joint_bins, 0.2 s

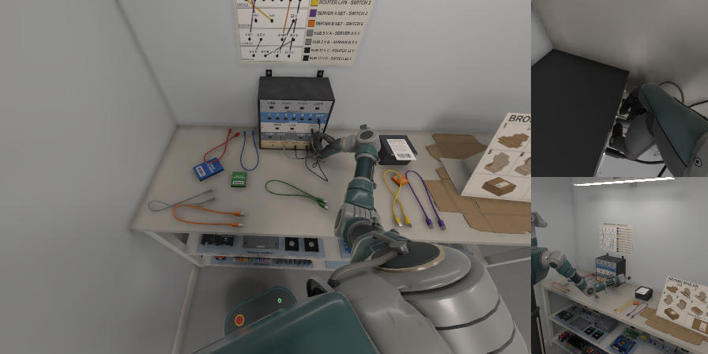R joints 24 25 38 62 61 -89 102, 593 -426 77, 78 62 10, 3 11 -99, 8, tips 17 31 106, 18 64 108, 6 43 73, -10 40 65, -21 39 58. Torso joints 723. Base. Camera 120 -32 634, 53 -21 -82, -37 -93 0

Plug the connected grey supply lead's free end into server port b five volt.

128 128 128 128 128 128 128 26 127 129 127 128 126 128 128 128 128 128 128 128 128 128 128 128 128 128 128
